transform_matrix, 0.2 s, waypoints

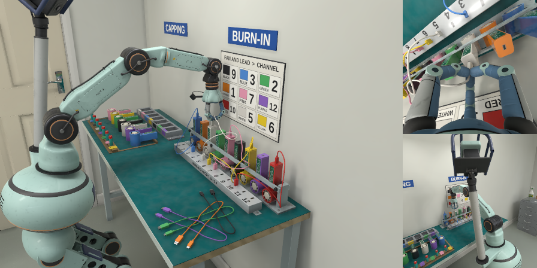R 614 -40 191, 0 -5 -100, 87 49 -2, 1, tips 0 -8 132, 8 5 132, -7 5 133. Base. Camera -139 -1259 683, 46 81 -37, 87 -50 -1
matrix: -0.493 0.870 0.005 0.614 0.869 0.493 -0.050 -0.040 -0.045 -0.021 -0.999 0.191; gripper: 0.001; thumb: 0.000 -0.008 0.132; index: 0.008 0.005 0.132; middle: -0.007 0.005 0.133
base: 0.000 0.000 0.000

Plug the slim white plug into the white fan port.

matrix: -0.493 0.870 -0.003 0.613 0.869 0.492 -0.052 -0.041 -0.043 -0.028 -0.999 0.180; gripper: 0.000; thumb: 0.000 -0.003 0.130; index: 0.002 0.001 0.129; middle: 0.000 0.001 0.128
